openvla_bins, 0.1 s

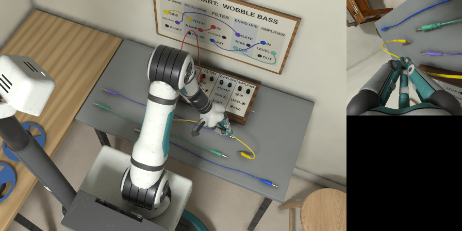R 210 60 1568, 60 59 55, 17 -76 63, 1, tips 0 -9 150, 8 -3 151, 5 8 151, -5 5 151, -9 -4 151. Base. Camera 2347, -3 -48 -88

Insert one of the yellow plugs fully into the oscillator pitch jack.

119 128 136 127 130 127 32 128 128 128 128 128 128 128 128 128 128 128 128 128 128 128 128 128 128
